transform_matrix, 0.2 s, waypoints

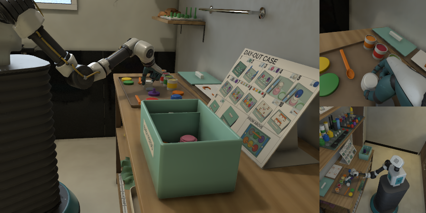R 633 -210 812, -1 34 -94, 100 1 0, 28, tips 15 16 124, 15 75 125, 7 44 66, -10 40 58, -21 41 53. Base. Camera -316 -1248 1186, 67 66 -34, 72 -70 4
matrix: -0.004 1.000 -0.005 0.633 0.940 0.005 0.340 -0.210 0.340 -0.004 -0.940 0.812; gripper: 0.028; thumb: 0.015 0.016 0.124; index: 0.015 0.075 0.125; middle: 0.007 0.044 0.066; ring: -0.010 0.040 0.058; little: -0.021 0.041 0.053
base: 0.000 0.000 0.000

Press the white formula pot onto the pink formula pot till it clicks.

matrix: -0.004 1.000 -0.004 0.632 0.940 0.005 0.340 -0.216 0.340 -0.003 -0.940 0.830; gripper: 0.013; thumb: 0.017 0.035 0.121; index: 0.017 0.058 0.122; middle: 0.007 0.044 0.064; ring: -0.010 0.041 0.057; little: -0.021 0.041 0.052
base: 0.000 0.000 0.001
